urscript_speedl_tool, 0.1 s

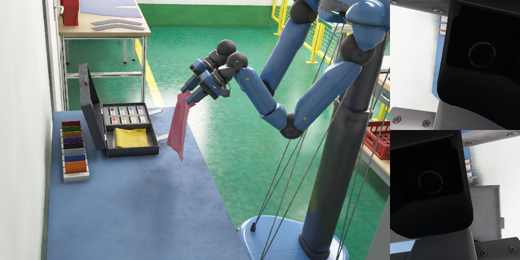R 22 759 1618, -66 70 -28, -69 -71 -16, 2. L 43 759 1525, -70 70 -9, 69 71 16, 2. Base. Camera 1102, 4 50 87, 100 -8 0

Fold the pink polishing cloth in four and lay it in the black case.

speedl(in_tool([0.000, 0.000, 0.000, 0.00, 0.00, 0.00]), a=5) # right
rq_move(255) # right
speedl(in_tool([0.000, 0.000, 0.000, 0.00, 0.00, 0.00]), a=5) # left
rq_move(255) # left
set_base([0.000, 0.000, 0.00])
